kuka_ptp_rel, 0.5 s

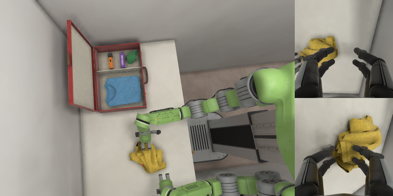R joints -6 9 26 72 163 128 58, 535 -30 68, 0 48 -88, 0 88 48, 43, tips 18 -29 147, 18 30 147, -18 29 147, -18 -30 147. L joints -1 -25 83 61 107 163 18, 459 192 160, 0 0 -100, 0 100 0, 49, tips 18 33 147, 18 -32 147, -18 -32 147, -18 33 147. Torso joints 744. Base. Camera 515 -77 1257, -2 -19 -98, -99 12 -1

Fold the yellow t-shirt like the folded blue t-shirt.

R: PTP_REL {A1 0.02, A2 2.80, A3 -7.39, A4 3.95, A5 2.14, A6 -1.49, A7 0.85}
R: GRIP(42.1)
R: SET_ring({ring_x 0.0, ring_y 1.1, ring_z 0.1})
L: PTP_REL {A1 0.00, A2 -0.05, A3 0.04, A4 0.03, A5 -0.01, A6 0.01, A7 -0.01}
L: GRIP(49.0)
